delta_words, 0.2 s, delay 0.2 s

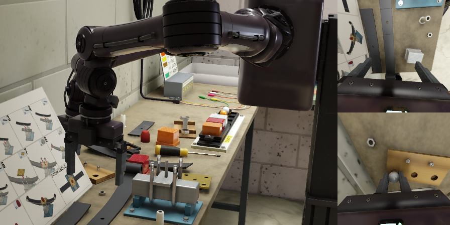R -268 569 1579, -15 99 -5, 90 12 -42, 25. L -140 445 1146, 0 100 0, 92 1 -39, 110. Base. Camera 609, 1 25 97, 100 -5 0

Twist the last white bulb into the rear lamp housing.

R up 6 close 6 L right 0 B500500500
